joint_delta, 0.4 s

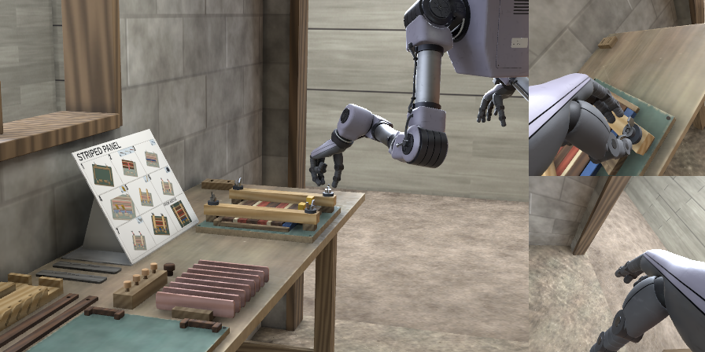R joints 6 20 122 17 -90 10, 480 -340 237, 0 0 -100, 100 0 0, 96, tips 15 -12 123, 26 105 124, 5 106 125, -16 106 122, -40 102 103. L joints -28 13 125 -9 -66 36, 325 355 108, 0 0 -100, -91 -42 0, 33, tips 15 -23 124, 23 -71 125, 5 -71 125, -11 -40 66, -27 -37 59. Torso joints 582. Base. Camera -1737 1396 597, 91 -37 -20, -38 -93 1

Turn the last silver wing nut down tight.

R500499500499500500500t500500500i500500500r500500500 L494513481522534477487t500495500i500508500m500507500r500500500l500500500 B500500500
